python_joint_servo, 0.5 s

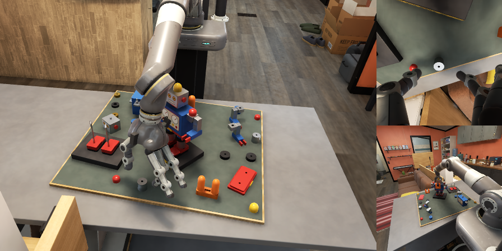R joints 3 67 -3 47 -22 65 -76, 858 -89 81, 19 -13 -97, 55 84 0, 84, tips 0 -55 176, 30 125 157, 0 53 178, -30 124 157. Torso joints 788. Base. Camera 1499 43 752, -80 -1 -60, -4 100 5
arm.servo_j([0.053, 1.165, -0.048, 0.814, -0.391, 1.130, -1.328])
arm.gripper.move(0.084)
arm.move_thumb(0.000, -0.055, 0.176)
arm.move_index(0.030, 0.125, 0.157)
arm.move_middle(0.000, 0.053, 0.178)
arm.move_ring(-0.030, 0.124, 0.157)
torso.move(0.788)
base.move(0.000, 0.000, 0.000)

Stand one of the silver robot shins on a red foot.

arm.servo_j([0.055, 1.186, -0.045, 0.811, -0.387, 1.108, -1.319])
arm.gripper.move(0.060)
arm.move_thumb(0.000, -0.043, 0.176)
arm.move_middle(0.000, 0.041, 0.178)
base.move(0.000, 0.000, 0.001)
